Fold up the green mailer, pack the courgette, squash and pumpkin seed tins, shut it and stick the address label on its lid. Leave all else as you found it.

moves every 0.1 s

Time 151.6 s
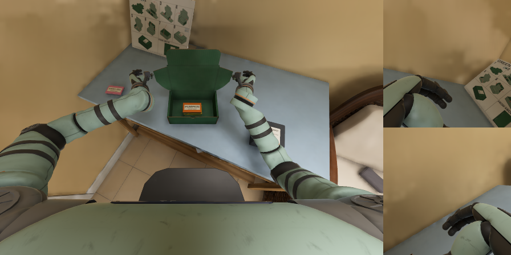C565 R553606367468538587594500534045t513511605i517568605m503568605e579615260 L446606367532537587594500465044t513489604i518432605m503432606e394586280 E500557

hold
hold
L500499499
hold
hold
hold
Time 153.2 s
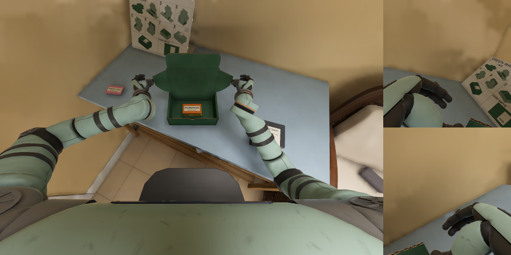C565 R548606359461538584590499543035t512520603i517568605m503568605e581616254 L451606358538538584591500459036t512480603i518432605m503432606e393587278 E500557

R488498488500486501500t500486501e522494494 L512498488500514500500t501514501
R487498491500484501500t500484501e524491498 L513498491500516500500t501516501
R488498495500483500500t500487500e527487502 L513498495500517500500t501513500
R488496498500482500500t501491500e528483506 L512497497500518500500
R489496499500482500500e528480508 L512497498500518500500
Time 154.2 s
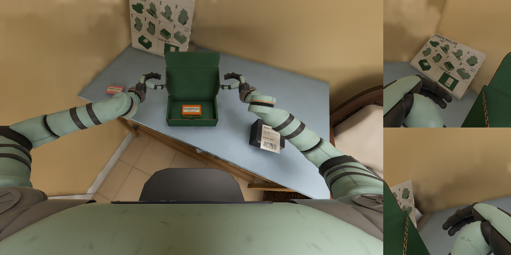C565 R533605355417538542545499589048t512507604i517568605m503568605e607597261 L466605355582538543547500412048t512492604i518432605m503432606e382576274 E500557

R488498504500482500500t502501500 L512498504500518500500t502499500e500481513
R488498504500482500500t502501500 L512498504500518500500t502499500e502482514
R488498504499482500500t502501500 L512499504500518500500t502499500e505485514
R487497504499481500500 L512498504500518500500e507488514
R487497504500482500500t501501501 L512498504500518500500t501499500e509493514
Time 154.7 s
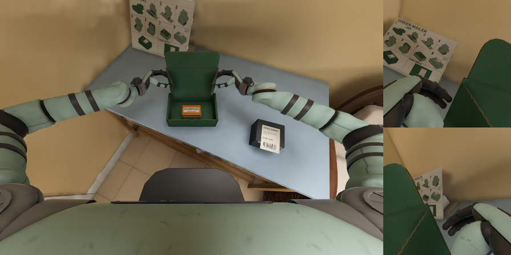C565 R525605357408538511511500599046t513510604i517568605m503568605e613578275 L473605357592537513514500401045t513490604i518432605m503432606e384568281 E500557

R489497505500484500500 L511498504500517500500
R495497503500490500500 L506499502500510500500
Rt501502500 L502499499
Lt500499501
hold
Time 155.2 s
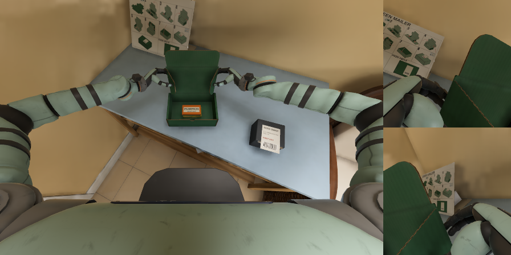C565 R524605358407538500499500600045t513511605i517568605m503568605e612565284 L476605357593537501501500400045t513490605i518432605m503432606e386568284 E500557

Lt500499500
Lt500499500
R498499499t500504500i500496500m500496501 Lt499500500i500504500m500505500
R497499499t500505500i500495500 L502499500500501500500i500505500
R496499499500499500500i500495500m500495500 L503499499i500505500m500506500
R495499500t500499500i500495500m500495500 L503499499i500505500m500506500
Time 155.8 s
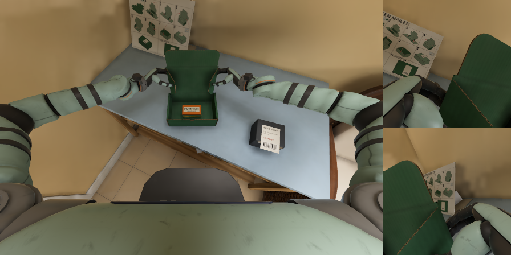C565 R523605358407538499499500600037t512514605i517564605m503564605e611565285 L476605358593537500500500400040t512490605i518437605m503437606e387568284 E500557

R495499500500499500500i500495500m500494500 L503499500t501500500i500505500m500506500
R496499499i500495500m500495500 L504499500500501500500i500505500m500506500
R496498499500499500500i500495500m500495500 L504498499i500505500m500506500
R496498499t501500500i500495500m500495500 L503498499i500505500m500506500
R496499499i500495500m500495500 L503498499i500505500m500501500
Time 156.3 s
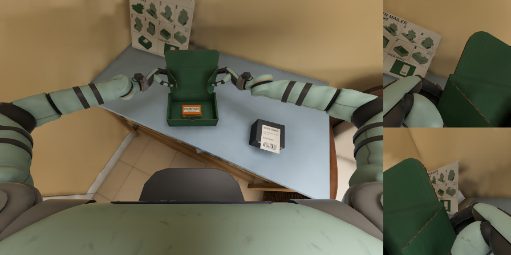C565 R521605358407538497497500600032t511511605i517556605m503556605e610564286 L478605358593537499499500400034t512491605i518444605m503445606e388568285 E500557

R496499499500499500500i500495500m500494500 L504499499500501500500i500505500
R496499499i500495500m500494500 L504499499t501495500i500502500m500503499
R495499500i500495500m500494500 L503499499t501490499i500503498m500505498
R495498499500499500500t501505500i500498499m500499499 L503498499500501500500t501490499i500504499m500505499
R495498499t502516498i500493497m500497498 L503498499t501491499i500504499m500504499
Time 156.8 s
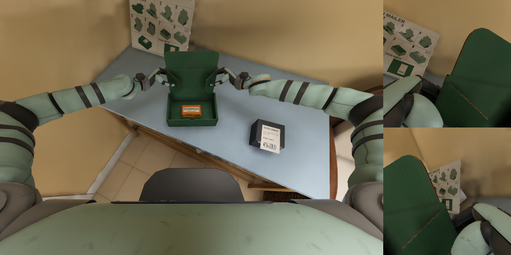C565 R519605358407538495495500600026t511511605i517550605m503549606e609564288 L479605358593537498497500400025t512486604i518448605m503449605e388568286 E500557

R496499499t503527494i500488495m501495497 L503498499t501492499i499505499m500505499
R496498499501499500500t503528492i499486494m501492496 L504499499t502492499i499506499m500506499
R496498498t502519494i499488494m501493496 L503499499500501500500t501491499i500506499
Rt501513496i499486495m500493498 Lt501490499i500506499m501505499
Rt500507498i500490497m500495500 Lt501490498i500507498m501505499
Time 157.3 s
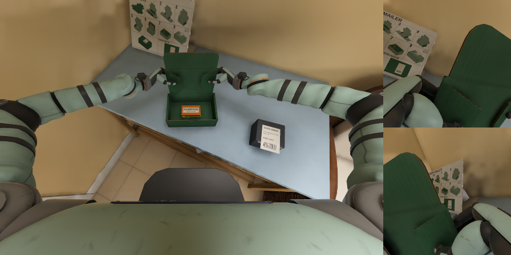C565 R517605358408538494494500600003t513528602i517543602m504544602e608564288 L481605358593537496496500400013t512480604i517454604m503454604e389568287 E500557

Rt500508498 Lt501490498i500507498m500506499
Rt501512496i499490496m500495498 Lt501490498i500507498m500506499
R500499499t501514496i499489496m500494498 Lt501489497i499507498m500506498
Lt501487497i499508498m501506498
L501497498t501485496i499508497m501507498
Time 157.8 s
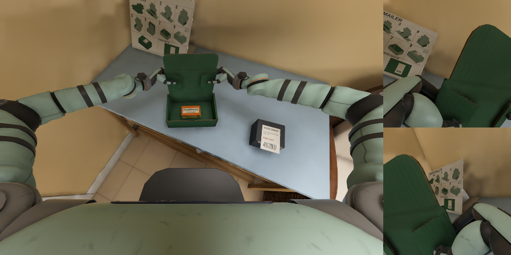C565 R517605358408538494494500600003t512526603i515541604m504541604e608564289 L481605358593537496496500400004t512476604i517459604m504459604e389568287 E500557

Rt501518494i502488495m500494497 Lt501483495i499509496m500507497
Rt502521492i501487494m500493496 Lt502481494i499511496m500509496
Rt502523491i501486493m501492496 Lt502480493i499512495
Lt503479493
Rt501520493i499489494m502493496 Lt503481493m502507496
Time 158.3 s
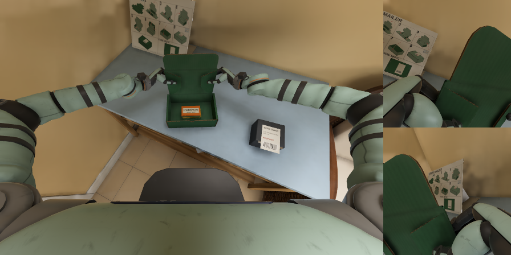C565 R517605358408538494494500600002t512526604i518540604m504540604e608564288 L480605358593537497496500400003t512476604i518461604m502460605e389568287 E500557

R501498500500497500500t500509498i499495498m499497498 L499498498t501491498i499505498m501503499
R504497502500494500500t499500500i500501500m497500500 L496498497t499500500i497499500m500499500
R511495502500495500500t500499500i500501500m498501500 L492498497t499500500i497498500m500498500
R518494500t500499500i501502500m499502500 L489498497t499501500i498498500m500498500
R523494499t500499499i501502499m499503499 L486499497t500502500i499498500m500497500
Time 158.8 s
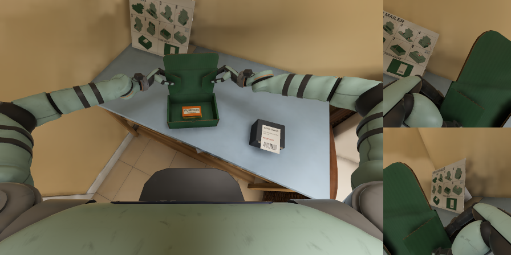C565 R522604358408537488487500599008t512522604i517542605m502542605e608557290 L478605357593537497496500400009t511479605i516458605m502458606e387568285 E500557

R526496499t500497499i501505499m499505499 L483499497t500503499i499495499m500495499
R523502501501496498500t501491500i500517500m499517500 L478498497t501507499i500482500m499485499e491506487
R518510503502490496500t501487501i500522501m499520501 L474496497501500500500t501513499i500477498m500482499e490508483
R511515505503486494500t501484501i500522501m500521501 L475492496504498502500t501516500i502478500m501481500e488502483
R507517506503485493500t500483501i500519501m502519501 L478486495508495505500t501516500i502482500m502480500e486493485
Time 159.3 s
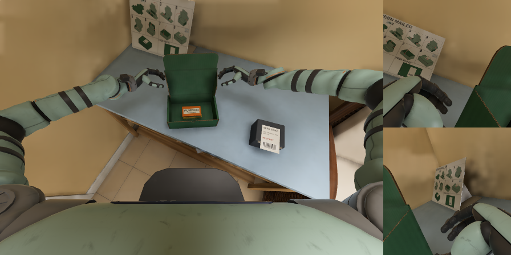C565 R533609360412543478475498597041t513510605i518564605m501563605e606552293 L465604356592539499498503400042t512492604i515435604m502439605e381569277 E500557

R504518506502484493500t500486500i500514500m503516500 L484481494511493506500t501513500i502486501m502482500
R502519505502484493500t500492500i500509500m502510500 L490478493514492507500t500507500m501488500
R500519504503484493500t500499500 L493477492515492508500t500501500
R499520502503484493500t500503500 L495476492514492508500t500497500
R495520497502488495500 L495477493514492508500t500496500
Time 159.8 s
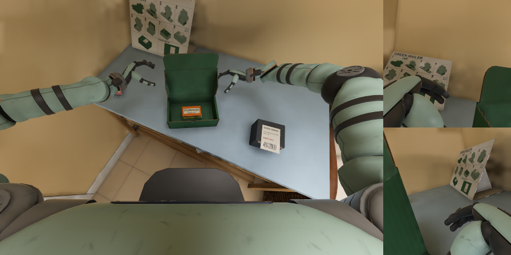C565 R535620362429554455446499584068t513498605i518579605m503578605e589559303 L459593353584549524511528405068t513502604i517422605m503422605e375554273 E500557

R492519492502492496500 L496477493514491508500
R489515488501495498500 L498476492515491508500
R488512486 L499476493515492508500
R489509486 L502476495514492508500
R491507488 L504476496514492508500
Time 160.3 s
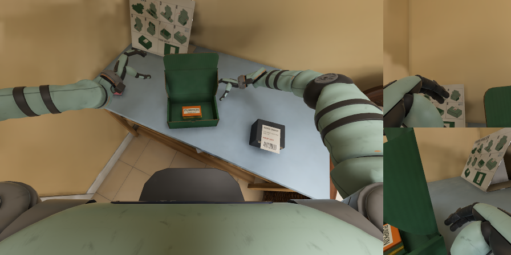C565 R530629357435557450439500579066t513500605i518579605m503579605e585564303 L457582351571551548518553417066t513500604i517422605m503421605e374546272 E500557

R495504493 L510474497515492508500e505503509
R499500497 L516471500515491508500e508506515
L521471502515491508500
L524473503515492508500
L527476505515492508500
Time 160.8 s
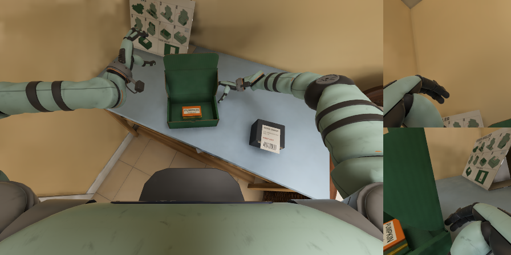C565 R528631355435557450439500579066t513500605i518579605m503579605e586564303 L465566352552543574520578441066t513500604i517422605m503421605e380549281 E500557

L529478506515491508500
L530481505515491508500
L531483505515491508500
L532485505515491508500
L534488504515492508500
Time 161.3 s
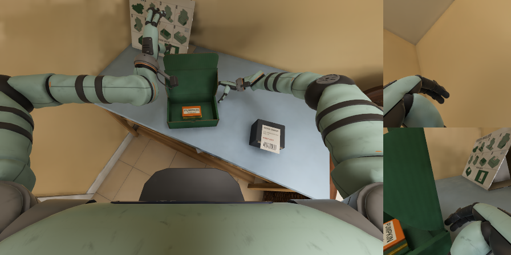C565 R528631355435557450439500579066t513500605i518579605m503579605e586564303 L481556357533526591514594468066t513500604i517422605m503421605e397558296 E500557

L539494503514492508500
L543501502513492507500e549521519
L542507500512493506500e547520513
L538511499511495506500e543519507
R499498498 L531511499509495505500e536516503
